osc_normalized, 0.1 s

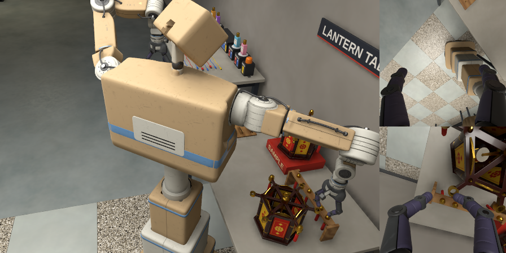R 177 -585 223, -1 2 -100, 54 84 1, 37, tips 0 -27 146, 0 26 147. L 352 280 544, 0 0 -100, 0 -100 0, 126, tips 0 75 146, 0 -74 147. Base. Camera -760 -415 1231, 71 34 -62, 44 -90 2

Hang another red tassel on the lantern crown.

[0.078, -0.049, -0.055, 0.004, 0.002, 0.118, 0.42, 0.000, 0.000, 0.000, 0.000, 0.000, 0.000, 0.000, 0.000, 0.000, 0.000, 0.000, 0.000, -1.00, 0.000, 0.000, 0.000, 0.000, 0.000, 0.000, 0.000, 0.000, 0.000]
